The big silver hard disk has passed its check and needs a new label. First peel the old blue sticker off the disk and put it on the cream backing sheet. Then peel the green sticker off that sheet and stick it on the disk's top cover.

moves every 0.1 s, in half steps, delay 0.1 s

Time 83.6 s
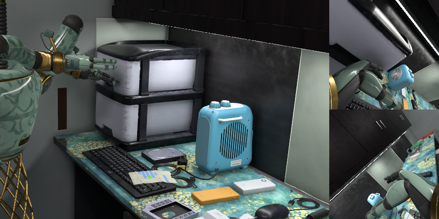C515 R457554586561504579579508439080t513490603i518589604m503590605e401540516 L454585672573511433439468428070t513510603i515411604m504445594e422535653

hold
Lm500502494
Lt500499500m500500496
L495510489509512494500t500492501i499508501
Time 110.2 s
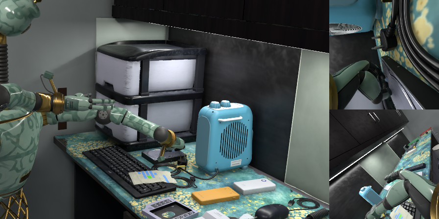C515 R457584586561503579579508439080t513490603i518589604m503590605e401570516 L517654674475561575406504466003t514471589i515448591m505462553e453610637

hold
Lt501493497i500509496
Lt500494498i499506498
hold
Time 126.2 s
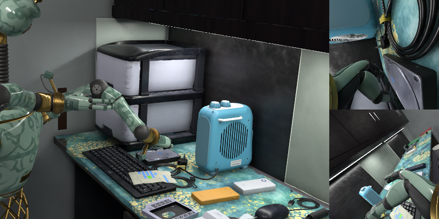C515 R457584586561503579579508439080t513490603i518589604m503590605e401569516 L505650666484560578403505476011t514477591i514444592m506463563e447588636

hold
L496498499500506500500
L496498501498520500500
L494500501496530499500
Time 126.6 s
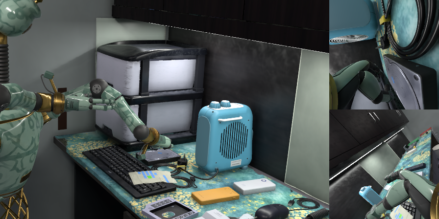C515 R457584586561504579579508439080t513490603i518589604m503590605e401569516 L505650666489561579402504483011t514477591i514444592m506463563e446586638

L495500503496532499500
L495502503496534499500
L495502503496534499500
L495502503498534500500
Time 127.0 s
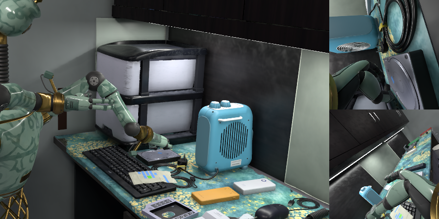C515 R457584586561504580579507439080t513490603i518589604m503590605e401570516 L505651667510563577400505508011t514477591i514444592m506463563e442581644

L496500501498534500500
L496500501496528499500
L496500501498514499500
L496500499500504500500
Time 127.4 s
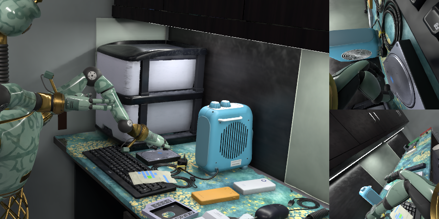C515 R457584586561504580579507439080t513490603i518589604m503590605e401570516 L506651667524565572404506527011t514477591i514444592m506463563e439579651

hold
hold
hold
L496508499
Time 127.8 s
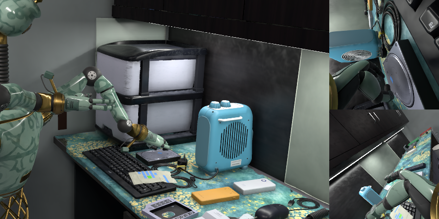C515 R457584586561504579579508439080t513490603i518589604m503590605e401570516 L506651667524565572404505527011t514477591i514444592m506463563e439579651

L496518499500502500500
L496518499
L496514499
hold
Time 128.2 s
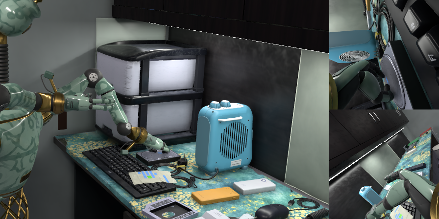C515 R457584586561504579579508439080t513490603i518589604m503590605e401570516 L505654667525565572404505528011t513477590i514444592m506463563e440581652

hold
Lt502501500i500502499m500500499
Lt502499499i501504498m500500498
Lt502496499i501507498m500500497
hold
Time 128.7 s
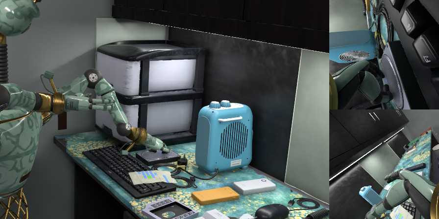C515 R457584586561503579579508439080t513490603i518589604m503590605e401570516 L505655667525565572404506528010t512476589i515445591m506463561e441582652

L498504499t502496500m500500497
Lt502496499i501504499m500500497
hold
Li501504499m500500497
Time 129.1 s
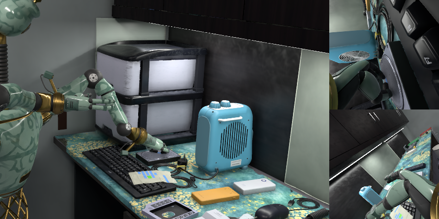C515 R457584586561503579579508439080t513490603i518589604m503590605e401570516 L505654667525565572404506528004t513473589i515449590m506463558e441582652

hold
Lt502497499i501505499m500500497
hold
Lt502495499i501506498m500500498
Lt502494498i501507497m500499498
Lt502493498
Li501508497
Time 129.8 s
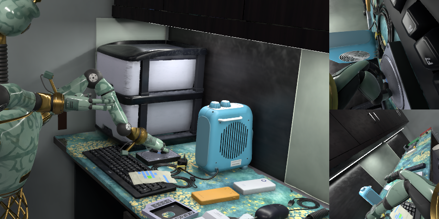C515 R456584586561503579579508439080t513490603i518589604m503590605e401570516 L505654667525565572404506528004t513472589i515449591m506462553e441582652

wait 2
L498506500500500498500t502491497i502510496
Lt502491496i502510495
L497506503500500498500t502490496
Li502511495
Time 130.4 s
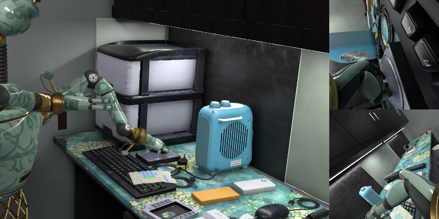C515 R456584586561503579579508439080t513490603i518589604m503590605e401570516 L505654666526565572404507528004t513472590i515449591m506462553e441582652

hold
hold
L499504502
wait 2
L497502503
hold
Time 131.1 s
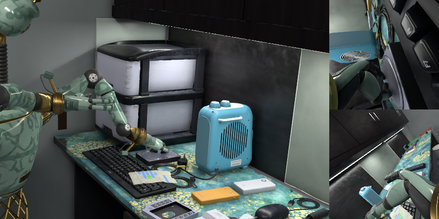C515 R457584586561503579579508439080t513490603i518589604m503590605e401570516 L505654666526565572404507528004t513472590i515450592m506462553e441582652

hold
hold
L497500503
hold
hold
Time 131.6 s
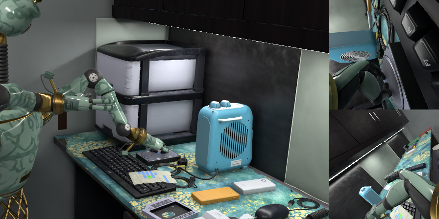C515 R457584586561503579579508439080t513490603i518589604m503590605e401570516 L505654667526565572404507528004t513472590i515450592m506462553e440582652

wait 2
R498500499
hold
L498498499
hold
Lt502491496i502509494
L498498499t502494498i501506497
Lt502496498i501505497
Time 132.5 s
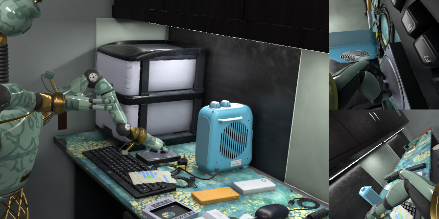C515 R457584586561504579579508439080t513490603i518589604m503590605e401570516 L505654667526565572404507528004t513473590i515450592m506462553e440581652

hold
Lt501496498i500503499
Lt500496499i500502500
Lt500495499i500503500
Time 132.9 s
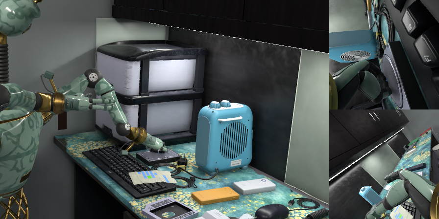C515 R457584586561504579579507439080t513490603i518589604m503590605e401570516 L505654667526565572404507528000t515469589i516455589m506462553e440581652

Lt500502502i499496502m499501510
L498496500
Lt500503502i499496502
Lm500500503
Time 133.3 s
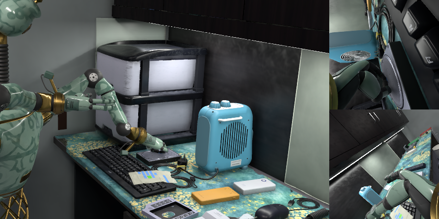C515 R457584586561504579579508439080t513490603i518589604m503590605e401570516 L505654667526565572404507528000t515468589i516453591m505464559e440581652

hold
L498498499t500505500i500495500
L498494499t499508501i499493500
L498490499
L499490496504500501500t500504500
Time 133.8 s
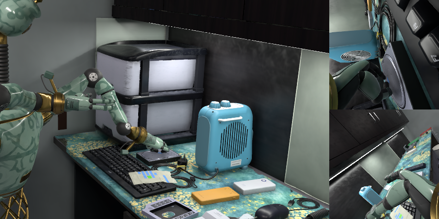C515 R457584586561504579579508439080t513490603i518589604m503590605e401570516 L505653667526565572404507528004t515473590i515448592m505464562e440581652

L499490496509500502500
L499492496
hold
hold
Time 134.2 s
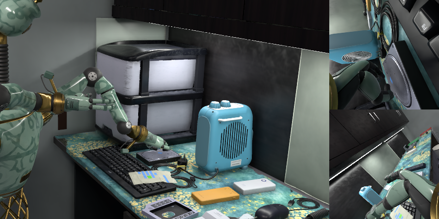C515 R457584586561504579579508439080t513490603i518589604m503590605e401570516 L506651666525562574404505528010t515477591i514444592m505464562e440580650

hold
hold
L494502501500496500500
L493506504
L494510501
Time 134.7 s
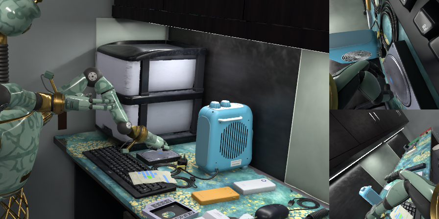C515 R457584586561504579579508439080t513490603i518589604m503590605e401570516 L505652667524562574404505527010t515477590i514444592m505464562e440580650

L496514501500498500500
L496514499
L498512499
hold
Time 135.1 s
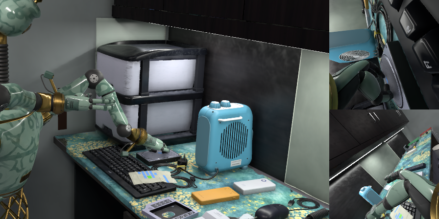C515 R457584586561503579579508439080t513490603i518589604m503590605e401570516 L505654667524562575404505526009t513476590i514444592m505464562e441582650

L498508500t502501501
hold
Lt503502501
Lt503497501i501505500
Lt502496501
Li501505500
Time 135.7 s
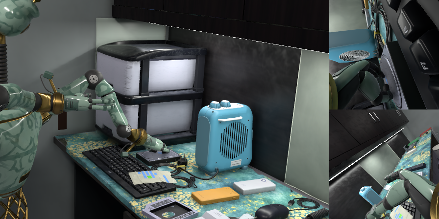C515 R456584586561503580579508439080t513490603i518589604m503590605e401570516 L505654667524562575404506526010t513476590i514445592m505464562e442582650

Li501506499
Li501506499
L496508501
Lt502501499i501503498
Lt502497498i501507497m500500498
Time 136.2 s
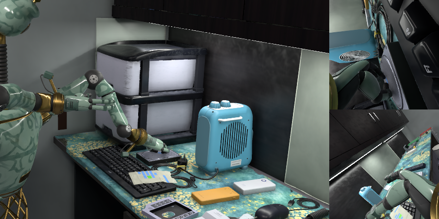C515 R457584586561503579579508439080t513490603i518589604m503590605e401570516 L505654667524562575404506526004t513472590i515448592m505464562e442582649

Lt502493496i502510495m500500497
Lt502492497i502511495
Lm500500497
Lm500500497
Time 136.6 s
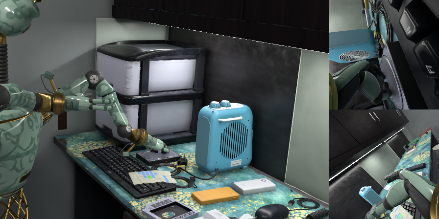C515 R457584586561503579579508439080t513490603i518589604m503590605e401570516 L505654667524562575404506526003t514471589i515448592m505464559e442582650

Lt502493497i502511495
Lm500500497
hold
hold
Lt502490495i503514493m500500498
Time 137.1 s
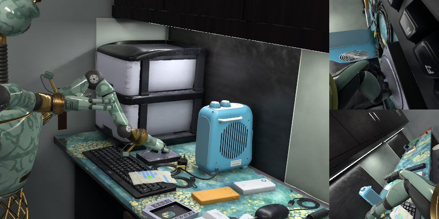C515 R457584586561503579579508439080t513490603i518589604m503590605e401570516 L505654667524562575404506526003t514471589i515448592m505464554e442582650

Lt502489495i503515492m500499498
Lt502489494
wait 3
L494506501
hold
L494504501
hold
L496502501
hold
L496500501
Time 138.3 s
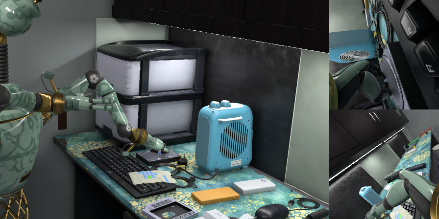C515 R457584586561503579579508439080t513490603i518589604m503590605e401570516 L505654667524562575404505526003t514471590i515449592m505463553e441582650

hold
L496498501
hold
Lt501489495i502513493m500499499
Lt501494497i502509495
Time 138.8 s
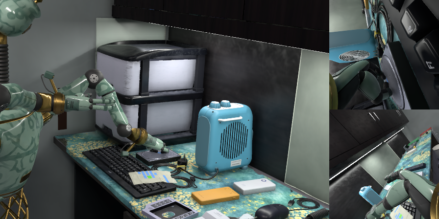C515 R457584586561504579579508439080t513490603i518589604m503590605e401570516 L505654667523562575404505526003t514472590i515449592m505463553e441581650

Lt501495498i502507496
L498498499
hold
hold
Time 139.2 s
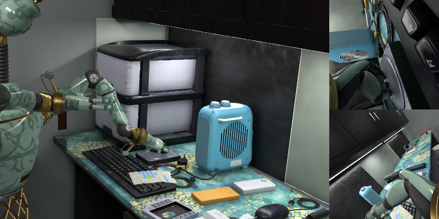C515 R457584586561504579579507439080t513490603i518589604m503590605e401570516 L505654667523562575404505526004t515472590i516449592m505462552e441581649

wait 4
L498498499
hold
hold
L498498499
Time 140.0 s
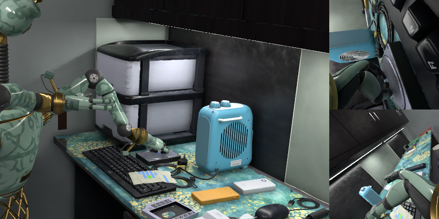C515 R457584586561504579579508439080t513490603i518589604m503590605e401570516 L505654667523562575404505526004t515472590i516449592m505462552e441581649

hold
L498496499
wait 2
Lt500496498i500504499
Lt499502502i498496503m500502510
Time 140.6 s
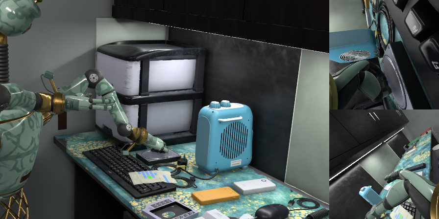C515 R457584586561503579579508439080t513490603i518589604m503590605e401570516 L505653667523562575404505526000t515467588i517456589m505462552e441581649

Li499497503m500501507
L493498498496500501500t500505502i499495502m500501506
L489498497492500502500t500507501i499494501m500500502
Lt500508501i499492500m500500503
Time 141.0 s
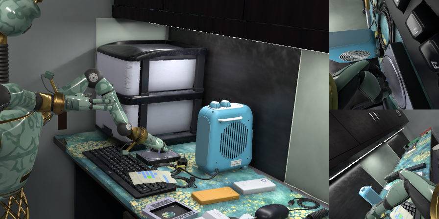C515 R457584586561504579579508439080t513490603i518589604m503590605e401570516 L505653667523565573404505526001t515471590i515451591m505463560e440580650

L494502499498500500500i499493500m500500502
L496506499m500500502
L498510499
L498508499
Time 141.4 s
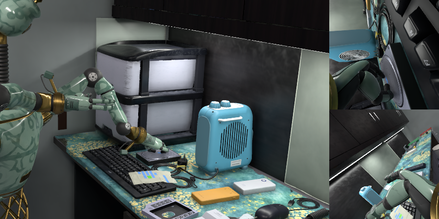C515 R457584586561503579579507439080t513490603i518589604m503590605e401570516 L504654667523565572404505526010t513476590i515445591m505464562e440581651

hold
hold
Lt502496501
hold
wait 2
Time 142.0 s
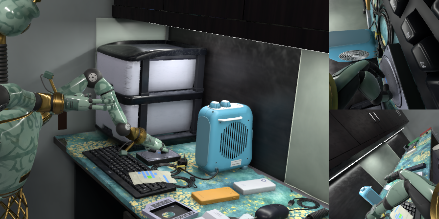C515 R456584586561503580579508439080t513490603i518589604m503590605e401570516 L504654666523565572404505526008t512474590i514444591m505464562e441581651

hold
Lt502502500
Lt502500499i500503499m500500499
Lt503497498i501506498m500500497
Lt503495497i501507497
Lt502495498m500500497
